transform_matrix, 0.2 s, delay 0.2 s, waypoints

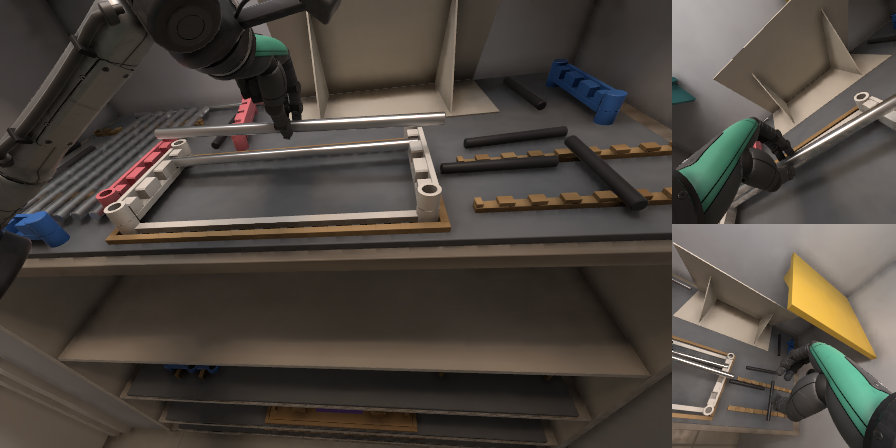R 570 8 352, 0 0 -100, 100 0 0, 27, tips 15 26 124, 24 68 125, 6 68 125, -10 40 67, -21 39 59. L 579 260 106, 25 7 -96, -93 -26 -26, 11, tips 14 -33 125, 24 -58 126, 6 -59 125, -10 -42 56, -22 -41 51. Base. Head 22 23. Camera 236 35 264, 67 35 -66, 36 -93 -13
right matrix: 0.000 1.000 -0.001 0.570 1.000 0.000 0.001 0.008 0.001 -0.001 -1.000 0.352; gripper: 0.027; thumb: 0.015 0.026 0.124; index: 0.024 0.068 0.125; middle: 0.006 0.068 0.125; ring: -0.010 0.040 0.067; little: -0.021 0.039 0.059
left matrix: 0.274 -0.928 0.252 0.579 -0.962 -0.264 0.074 0.260 -0.002 -0.263 -0.965 0.106; gripper: 0.011; thumb: 0.014 -0.033 0.125; index: 0.024 -0.058 0.126; middle: 0.006 -0.059 0.125; ring: -0.010 -0.042 0.056; little: -0.022 -0.041 0.051
base: 0.000 0.000 0.000
head: 0.389 0.398

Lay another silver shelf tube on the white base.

right matrix: 0.001 1.000 0.000 0.571 1.000 -0.001 0.000 0.008 0.000 0.000 -1.000 0.352; gripper: 0.026; index: 0.024 0.067 0.125; ring: -0.010 0.040 0.066
left matrix: 0.277 -0.918 0.284 0.555 -0.961 -0.264 0.086 0.279 -0.004 -0.296 -0.955 0.090; gripper: 0.000; thumb: 0.016 -0.049 0.119; index: 0.022 -0.049 0.123; middle: 0.006 -0.053 0.122; little: -0.021 -0.041 0.052
